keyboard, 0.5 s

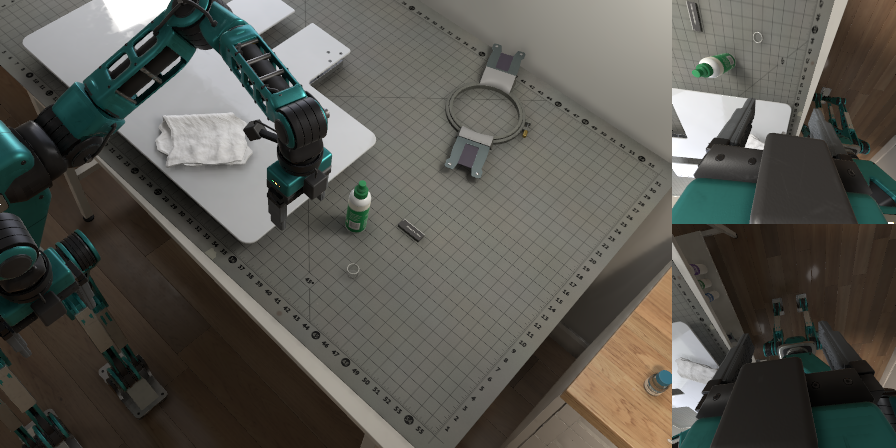R -334 920 407, 1 100 0, -70 0 -71, 94. L 1 966 649, 0 100 0, -71 0 -70, 78. Camera 1214, 6 84 54, 100 -7 0

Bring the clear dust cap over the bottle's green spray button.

R> d31 f34 w51 k1 q13 l6 L> d53 f73 s7 e1 x8
